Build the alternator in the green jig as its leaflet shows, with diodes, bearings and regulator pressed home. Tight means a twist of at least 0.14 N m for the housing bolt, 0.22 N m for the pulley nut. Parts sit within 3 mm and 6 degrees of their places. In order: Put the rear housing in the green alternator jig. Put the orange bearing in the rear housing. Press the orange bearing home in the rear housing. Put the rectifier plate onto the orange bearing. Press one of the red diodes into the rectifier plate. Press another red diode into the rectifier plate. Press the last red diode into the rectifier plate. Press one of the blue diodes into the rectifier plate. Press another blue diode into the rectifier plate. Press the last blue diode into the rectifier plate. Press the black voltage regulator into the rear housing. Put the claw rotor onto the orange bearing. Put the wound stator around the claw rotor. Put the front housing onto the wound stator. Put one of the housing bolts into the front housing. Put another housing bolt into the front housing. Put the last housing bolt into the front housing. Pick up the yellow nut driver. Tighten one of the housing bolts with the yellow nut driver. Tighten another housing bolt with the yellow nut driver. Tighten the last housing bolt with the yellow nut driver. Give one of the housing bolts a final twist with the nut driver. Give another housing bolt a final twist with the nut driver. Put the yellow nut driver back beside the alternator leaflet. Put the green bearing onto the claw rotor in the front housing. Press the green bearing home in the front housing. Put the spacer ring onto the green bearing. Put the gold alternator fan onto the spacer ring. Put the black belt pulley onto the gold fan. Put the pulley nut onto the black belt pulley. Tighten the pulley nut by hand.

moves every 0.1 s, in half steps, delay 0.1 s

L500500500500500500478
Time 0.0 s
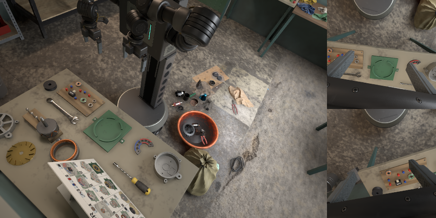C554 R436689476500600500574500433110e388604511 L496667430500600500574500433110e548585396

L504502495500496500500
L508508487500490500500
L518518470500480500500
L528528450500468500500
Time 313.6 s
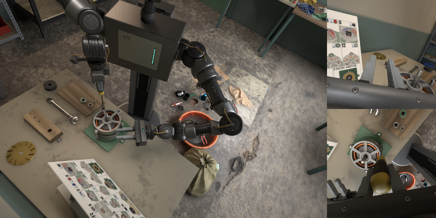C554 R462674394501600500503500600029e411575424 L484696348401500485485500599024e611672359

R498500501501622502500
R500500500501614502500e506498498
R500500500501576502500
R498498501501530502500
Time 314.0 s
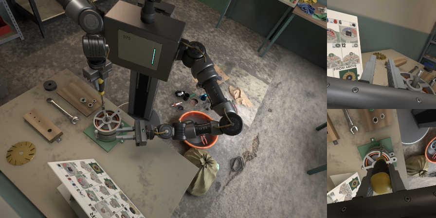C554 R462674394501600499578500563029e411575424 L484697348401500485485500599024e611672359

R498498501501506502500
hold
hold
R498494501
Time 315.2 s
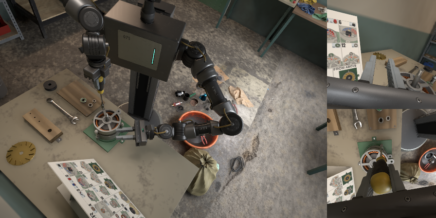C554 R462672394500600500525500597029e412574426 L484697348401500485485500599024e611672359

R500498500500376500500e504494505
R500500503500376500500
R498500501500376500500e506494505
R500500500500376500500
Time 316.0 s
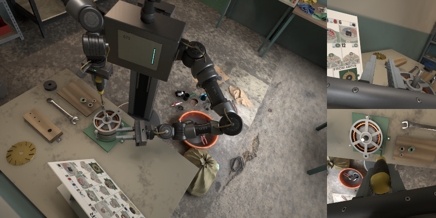C554 R461672394500600501400500494029e414572427 L484697348401500485485500599024e611672359

R498500501500378500500e508494504
R498500501500378500500
R500498500500376500500e506494505
R500498500500376500500
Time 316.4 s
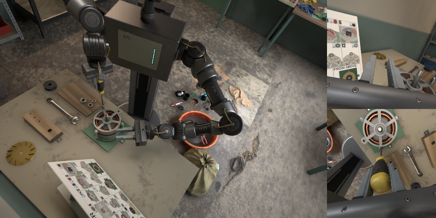C554 R461672394499600500433500426029e415571427 L484697348401500485485500599024e611672359

R500498500500378500500e506494505
R500498500502376499500
R500500500500376500500e506496505
R500500500500376500500
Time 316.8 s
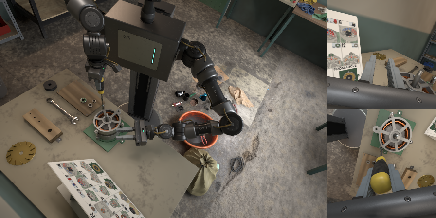C554 R461672394499600500515500401029e416570428 L484697348401500485485500599024e611672359

R500500500500376500500e506496505
R503498500500376500500
R501498502500384500500
R500500500500424500500
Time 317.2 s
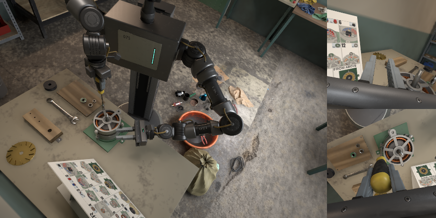C554 R462672394500600499585500448029e416570429 L484697348401500485485500599024e611672359

R500504500500470500500
R500506500
R501506502e509498498
R500506500
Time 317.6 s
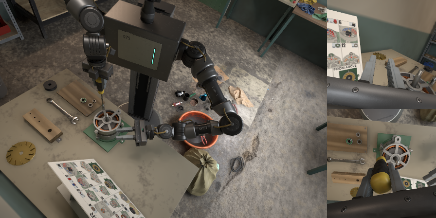C554 R461673394500600499595500469029e416570428 L484697348401500485485500599024e611672359

R500506500
hold
R498502501
hold
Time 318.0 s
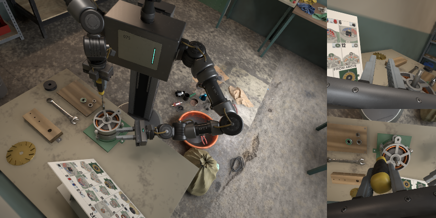C554 R462674394500600499595500469029e417570428 L484697348401500485485500599024e611672359

R500500500501498502500
hold
hold
hold
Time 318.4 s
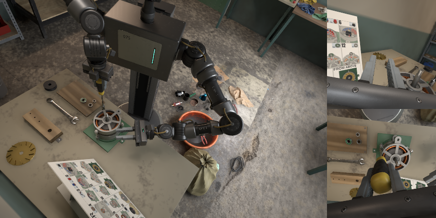C554 R462674394499600499595500470029e417570428 L484697348401500485485500599024e611672359

R498500501500550500500
R498500501500600500500e499502498
R498498501501622502500
R500498500501622502500
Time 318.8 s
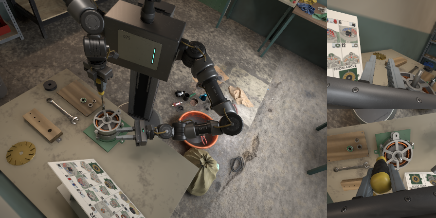C554 R461674394499600500573500431029e417571427 L484697348401500485485500599024e611672359

R498498501501624502500e499502498
R500500503498624501500
R500500503498622501500e497502500
R498500501498622501500
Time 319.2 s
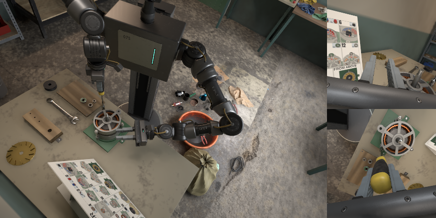C554 R461674394499600500493500400029e416571426 L484697348401500485485500599024e611672359

R500500500500624500500e496502498
R500500500500624500500
R500500500498624501500e496502498
R500500500498624501500
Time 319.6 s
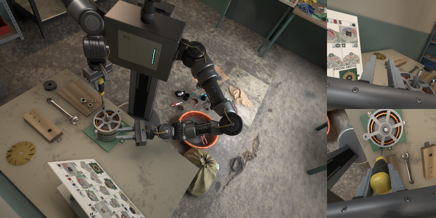C554 R461674394499600502419500442029e415572426 L484697348401500485485500599024e611672359

R500500500498624501500e494502499
R500500500498624501500
R500500500498624501500e497500500
R499500498498624501500
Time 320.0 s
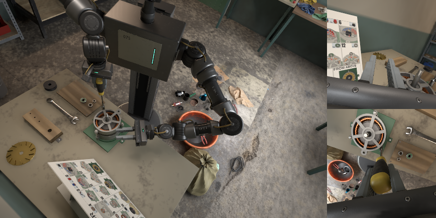C554 R462674394500600501403500526029e413573425 L484697348401500485485500599024e611672359

R499500498498624501500e498500501
R499498498498624501500
R500498500500624503500e503498500
R500500500500622503500
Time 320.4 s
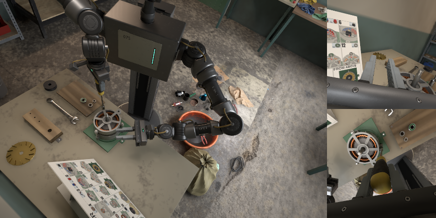C554 R462674394501600501460500591029e412574425 L484697348401500485485500599024e611672359

R500500500500624503500e503498500
R498500501500624503500
R497500500500624503500e503498500
R497500500500616503500
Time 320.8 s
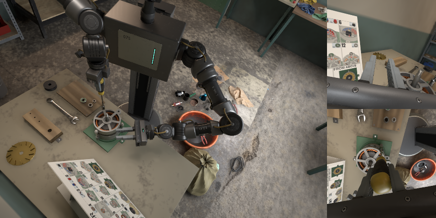C554 R462674394501600499545500590029e412574424 L484697348401500485485500599024e611672359

R497498500500576503500
R498498501500530503500
hold
hold
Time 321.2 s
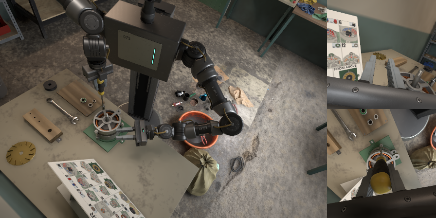C554 R462674394501600499579500561029e412575424 L484697348401500485485500599024e611672359

R498494501
R498490501
R500488500
R500490500500492500500
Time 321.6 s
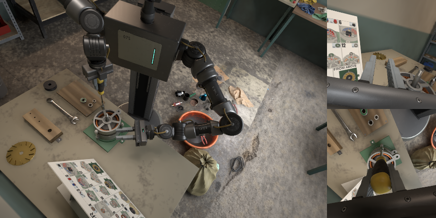C554 R462673394500600499579501561029e412574425 L484697348401500485485500599024e611672359

R500494500502452499500e500494507
R500498500502408499500
R500498500500382500500e501496504
R500498503500378500500
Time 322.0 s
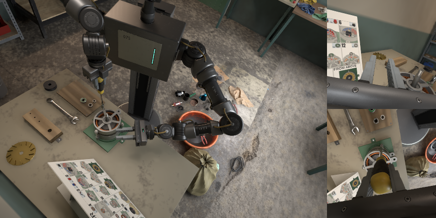C554 R462672394500600500545500589029e412573426 L484697348401500485485500599024e611672359

R500498503500378500500e504496505
R500500500500376500500
R500500500500376500500e505494504
R500500500500376500500
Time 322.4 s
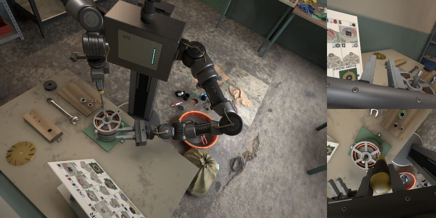C554 R462672394500600500460500592029e413573426 L484697348401500485485500599024e611672359

R498498501500376500500e506494505
R500498500500376500500
R500498500500376500500e508494504
R500500500500376500500
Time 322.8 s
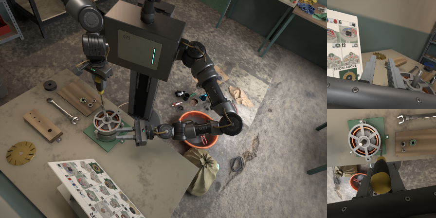C554 R462672394500600501404500527029e414572427 L484697348401500485485500599024e611672359

R498500501500376500500e506494505
R498500501500378500500
R500498500500378500500e509494506
R500498500500378500500
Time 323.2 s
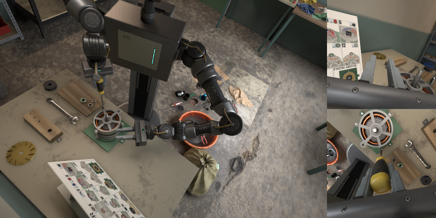C554 R461672394499600501418500442029e415571428 L484697348401500485485500599024e611672359

R500498500500376500500e506496505
R500500500500376500500
R500500500500376500500e508496504
R500500500502376499500
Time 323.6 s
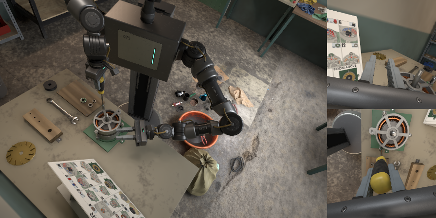C554 R461672394499600500492500400029e416570428 L484697348401500485485500599024e611672359

R500498500500376500500e506494505
R500498500500376500500
R501500502500376500500e506496505
R501500502500384500500
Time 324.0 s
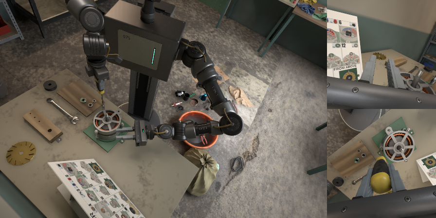C554 R461672394499600499573500431029e417569429 L484697348401500485485500599024e611672359

R500500500500426500500
R500502500500470500500
R500506500
R500506500
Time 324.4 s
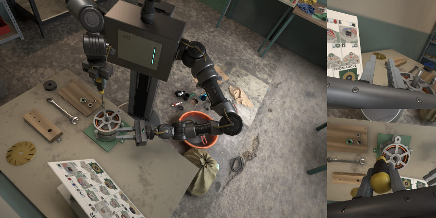C554 R461673394500600499595500469029e417569429 L484697348401500485485500599024e611672359

R500506500
R500506500
hold
R500502500
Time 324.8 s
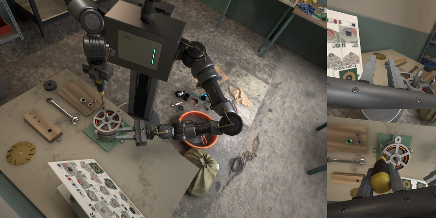C554 R462674394500600499595500469029e417570428 L484697348401500485485500599024e611672359

hold
hold
hold
R500500500501548502500e506498501
R500500500501598502500
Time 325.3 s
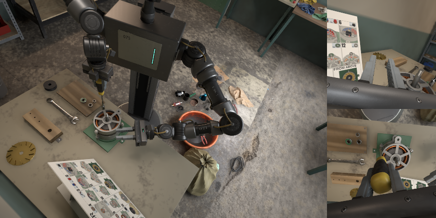C554 R462674394500600499594500466029e417570428 L484697348401500485485500599024e611672359

R498498501500622500500e502500499
R498498501500622500500
R498498501500622500500
R501500502498622501500e499504498
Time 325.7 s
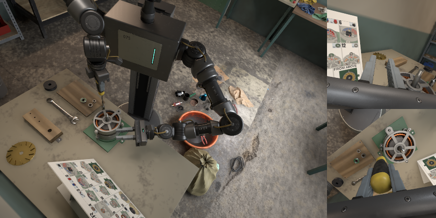C554 R461674394499600500537501407029e417571427 L484697348401500485485500599024e611672359

R501500502500624500500
R500500500500624500500e497502500
R500498500500622500500
R500500500498624501500e496500498
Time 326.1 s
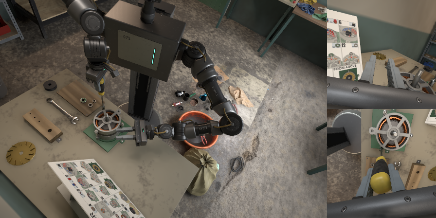C554 R461674394499600501451501413029e416571426 L484696348401500485485500599024e611672359

R500500500498624501500
R500498500497622500500e494502499
R500500500498624501500
R500500500498624501500e496502501
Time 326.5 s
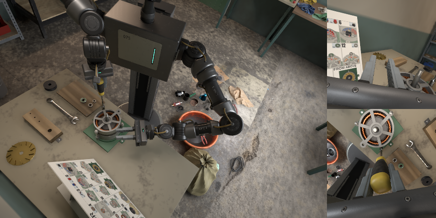C554 R461674394500600502402500482029e415572425 L484696348401500485485500599024e611672359

R500500500498624501500
R500500500498624501500e497500502
R500498500498624501500
R499498498498626501500e500500500
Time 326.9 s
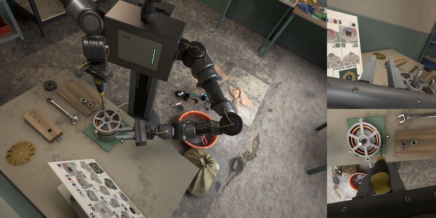C554 R462674394501600501432500573029e413573425 L484696348401500485485500599024e611672359

R499498498498624501500
R499500498498624501500e502500499
R500500500500624503500
R500500500500622503500e504500499
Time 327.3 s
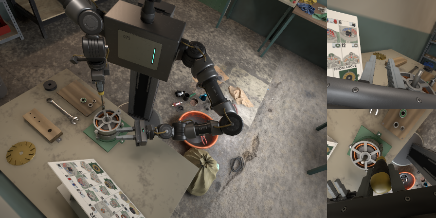C554 R462674394501600500503500600029e413574425 L484696348401500485485500599024e611672359

R497500500500624503500
R497500500498614501500e503498500
R497500500498574501500
R498500501500530503500
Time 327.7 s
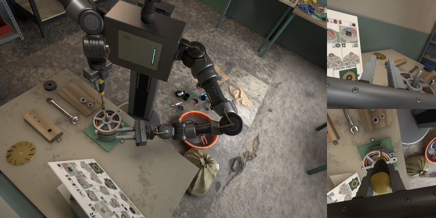C554 R462674394501600499575500566029e412574425 L484696348401500485485500599024e611672359

R500500500500506503500
hold
hold
R498494501
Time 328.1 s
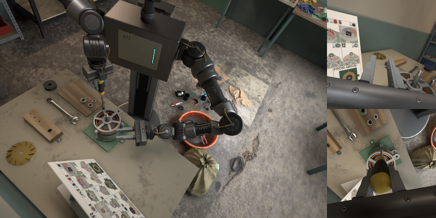C554 R462674394500600499579500561029e413574425 L484697348401500485485500599024e611672359

R498490501
R498488501
R500490500500492500500
R500492500502450499500
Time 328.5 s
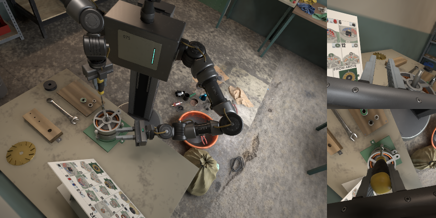C554 R462673394500600499578501563029e413573426 L484697348401500485485500599024e611672359

R500496500502406499500e501496504
R500500500500382500500
R500500500500378500500e506496505
R501498502500376500500
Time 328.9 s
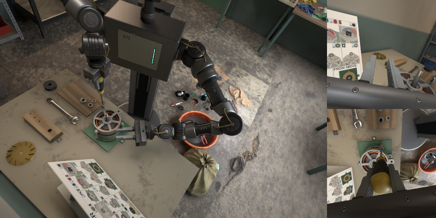C554 R462672394501600500525500597029e413572426 L484697348401500485485500599024e611672359

R500498500500376500500
R498500501500376500500e505494504
R498500501500378500500
R498498501500376500500
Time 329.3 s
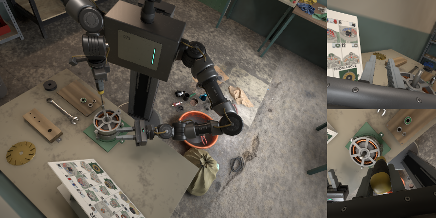C554 R461672394500600501441500581029e414572427 L484696348401500485485500599024e611672359

R500498500500378500500e505496504
R500500500500376500500
R500500500500378500500e509494506
R500498500500376500500
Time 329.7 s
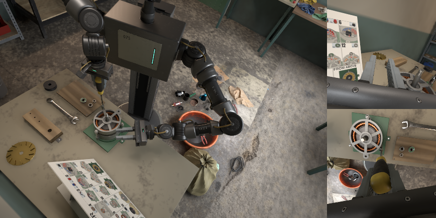C554 R461672394500600501400500505029e415571427 L484697348401500485485500599024e611672359

R500498500500376500500e506494505
R500500500500376500500
R500500500500376500500e508494504
R500500500502376499500
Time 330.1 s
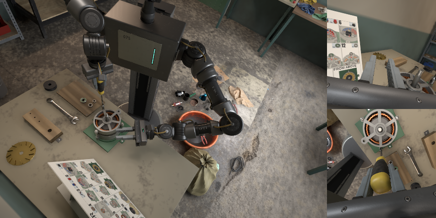C554 R461672394499600501432500426029e417570428 L484696348401500485485500599024e611672359

R500498500500376500500e506494505
R500498500500376500500
R501498502500376500500e508494507
R501500502500376500500
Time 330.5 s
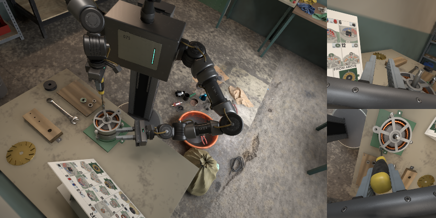C554 R462672394499600500515500401029e418569429 L484697348401500485485500599024e611672359

R500500500500378500500e505496506
R500498500500378500500
R500498500500386500500e504496505
R500500500500424500500
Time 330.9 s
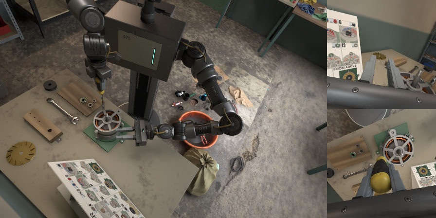C554 R462672394499600499585500448029e418568430 L484697348401500485485500599024e611672359

R500504500
R500506500
R500506500
R498506501
